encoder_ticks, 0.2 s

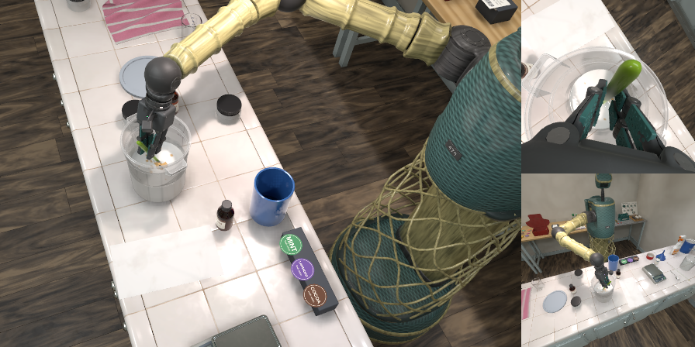R joints 97 45 84 74 96 74 -6, 953 -327 194, 23 15 -96, 57 -82 1, 16. Torso joints 741. Camera 1169 493 1359, -33 -46 -83, -90 42 12
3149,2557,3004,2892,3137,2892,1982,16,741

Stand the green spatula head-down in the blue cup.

3140,2605,3022,2935,3118,2808,1971,0,741
